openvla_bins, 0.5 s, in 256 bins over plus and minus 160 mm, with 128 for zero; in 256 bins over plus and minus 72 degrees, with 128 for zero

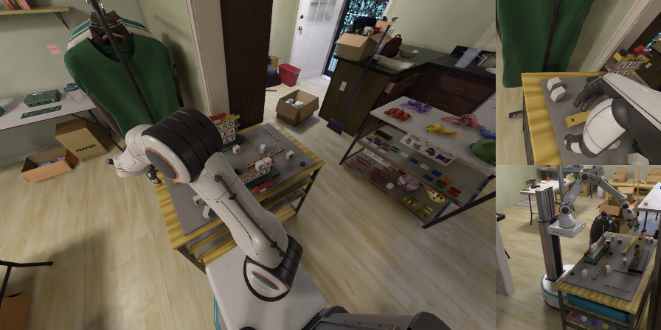R -429 52 846, -16 63 76, 22 -73 64, 67, tips 21 23 176, 33 111 178, 9 111 178, -14 57 94, -30 56 85. Base. Head -32 49. Camera 804, 0 -66 -75

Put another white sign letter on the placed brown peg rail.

107 82 178 131 145 156 151 128 128 128 128 128 128 128 128 128 128 128 128 128 128 128 128 128 128 128 128
